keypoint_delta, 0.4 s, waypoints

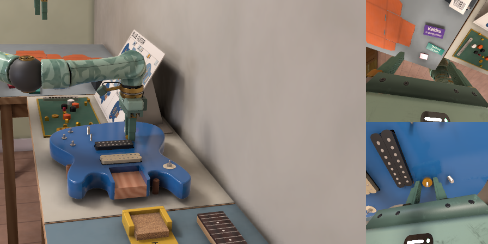R -120 559 1412, 0 100 0, -32 0 95, 31. L -565 335 2123, 0 100 0, 47 0 -88, 110. Base. Camera 627, 2 34 94, 100 -7 0

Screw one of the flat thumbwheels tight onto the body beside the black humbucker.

R500500501509500509489500489
